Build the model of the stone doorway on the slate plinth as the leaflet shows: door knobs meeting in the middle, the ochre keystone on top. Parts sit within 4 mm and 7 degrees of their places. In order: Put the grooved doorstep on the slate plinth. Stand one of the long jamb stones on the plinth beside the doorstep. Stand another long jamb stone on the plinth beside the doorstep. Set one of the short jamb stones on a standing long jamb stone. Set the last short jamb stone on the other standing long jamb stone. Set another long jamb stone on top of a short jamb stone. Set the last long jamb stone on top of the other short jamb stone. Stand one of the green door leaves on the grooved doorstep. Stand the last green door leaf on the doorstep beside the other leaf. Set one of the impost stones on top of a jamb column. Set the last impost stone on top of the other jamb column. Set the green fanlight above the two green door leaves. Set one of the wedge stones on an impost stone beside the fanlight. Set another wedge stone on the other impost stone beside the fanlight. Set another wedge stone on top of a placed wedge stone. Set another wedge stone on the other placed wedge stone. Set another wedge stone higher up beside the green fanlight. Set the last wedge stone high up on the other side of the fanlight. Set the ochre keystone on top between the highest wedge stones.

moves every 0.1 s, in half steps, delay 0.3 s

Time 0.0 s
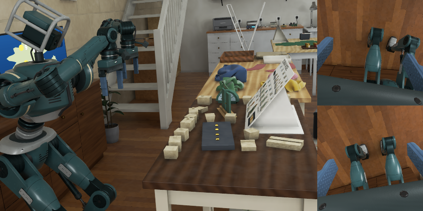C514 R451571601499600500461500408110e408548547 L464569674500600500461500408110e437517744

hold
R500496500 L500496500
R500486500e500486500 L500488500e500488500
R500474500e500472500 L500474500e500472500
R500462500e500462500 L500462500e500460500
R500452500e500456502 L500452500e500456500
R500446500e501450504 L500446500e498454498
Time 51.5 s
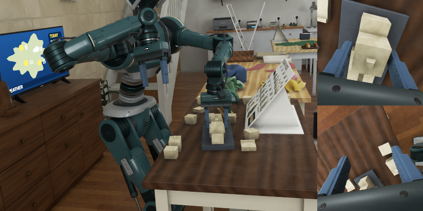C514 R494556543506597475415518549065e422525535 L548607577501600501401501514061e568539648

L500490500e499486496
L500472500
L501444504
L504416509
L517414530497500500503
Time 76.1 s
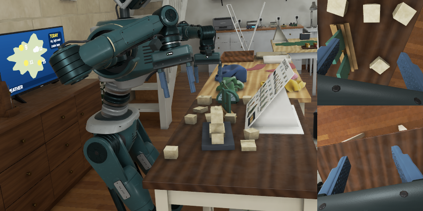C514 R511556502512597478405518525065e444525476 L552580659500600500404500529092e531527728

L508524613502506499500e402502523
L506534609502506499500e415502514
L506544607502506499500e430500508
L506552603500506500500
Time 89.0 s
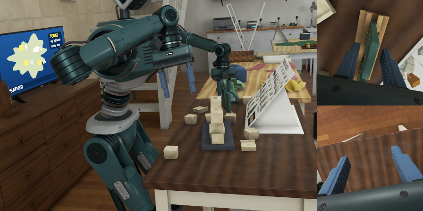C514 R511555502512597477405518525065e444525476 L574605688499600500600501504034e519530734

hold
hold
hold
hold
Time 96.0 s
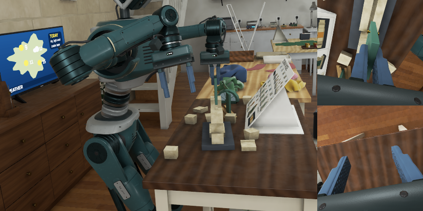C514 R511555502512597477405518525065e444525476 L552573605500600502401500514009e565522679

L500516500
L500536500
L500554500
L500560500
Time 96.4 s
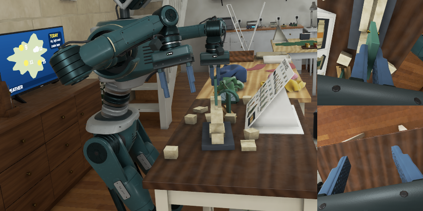C514 R511555502512597477405518525065e444525476 L552573605500600502401500514009e565522679

L498564501
L498562501497502499500e498524501
L500552500
L500538500
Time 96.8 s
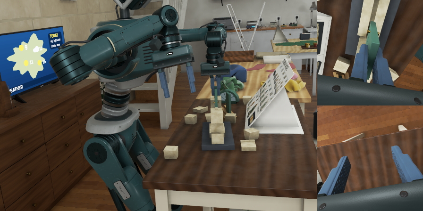C514 R511555502512597478405518525065e444525476 L552585605500600502401500514009e565528679

L500528500
L500520500
L500516500
L500512500
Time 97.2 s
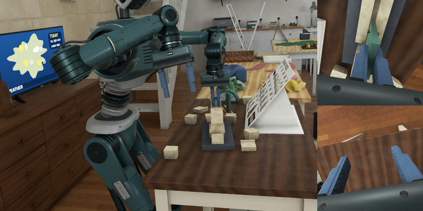C514 R511556502512597477405518525065e444525476 L552595605500600501401500515009e565533679

L500506500
L500502500
hold
hold
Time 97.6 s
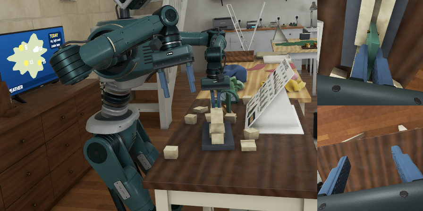C514 R511556502512597477405518525065e444525476 L552598605500600501401500515009e565535679

L500500500500500500531
hold
hold
hold
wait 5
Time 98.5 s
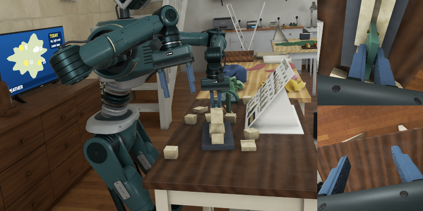C514 R511556502512597477405518525065e444525476 L552598605501600501401500515018e565535679

hold
L500492500
L500476500
L501450502
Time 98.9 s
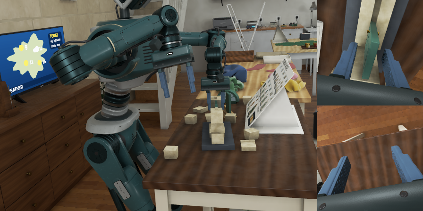C514 R511555502512597477405518525065e444525476 L552598605501600501401500515040e565535679

L501424504
L507422523502498499494
L520444557502496499500
L531472585501494502500
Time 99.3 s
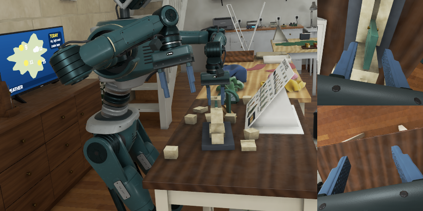C514 R511556502512597477405518525065e444525476 L552591606501600501401500515040e565532679

L535490596501492502500
L535498600501492502500e451496599
L535502600500492500500e443494595
L537504599500492500500
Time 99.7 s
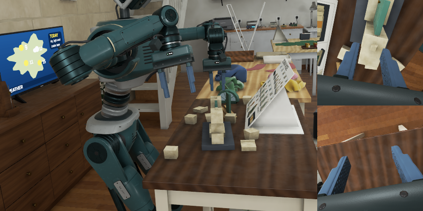C514 R511556502512597478405518525065e444525476 L557581618500600501401500511034e562526690

L537506599502492499500
L536512598502492499500
L536522598502492499500
L535532594501492502500
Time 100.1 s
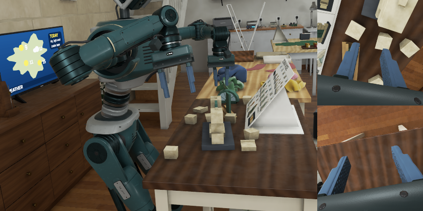C514 R511556502512597478405518525065e444525476 L564581639499600501400499506034e550526711

L533538590501492502500
L527536575502494499500
L519528553502496499500
L512516530
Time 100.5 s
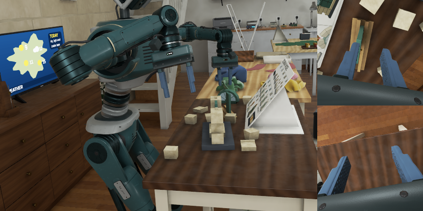C514 R511555502512597478405518525065e444525476 L571586659498600501400498500034e537528724

L504506511500498500500
L501502502
hold
hold
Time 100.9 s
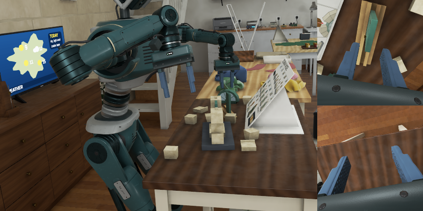C514 R511555502512597478405518525065e444525476 L575591669498600501400498497034e530529728

L500514489
L503530480499498498500
L503544481499496498500
L501548487
L500544494
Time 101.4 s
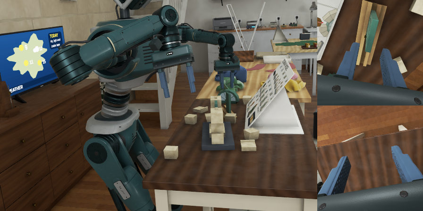C514 R511555502512597477405518525065e444525476 L575592668499600501400499497034e531529728

L499536498e507502495
L500522500
hold
hold
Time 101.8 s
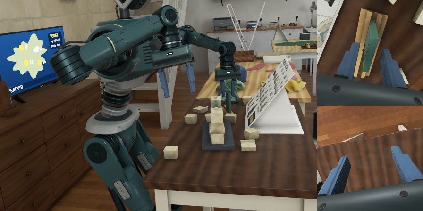C514 R511555502512597477405518525065e444525476 L575602665499600501400499495034e534532726

L500500500500500500466
hold
L500502500
hold
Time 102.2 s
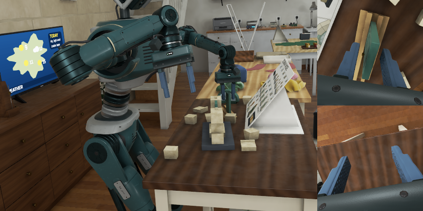C514 R511555502512597477405518525065e444525476 L575605665499600501400499495034e534532725

hold
hold
hold
hold
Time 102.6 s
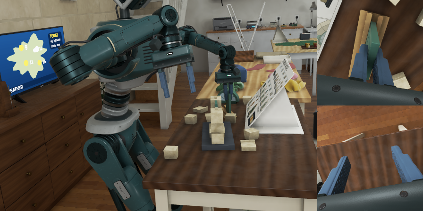C514 R511555502512597477405518525065e444525476 L575605665499600501400499495010e534532725

L500482500
L499460498
L496430489
L492408475502502499500
L485402456502504499500
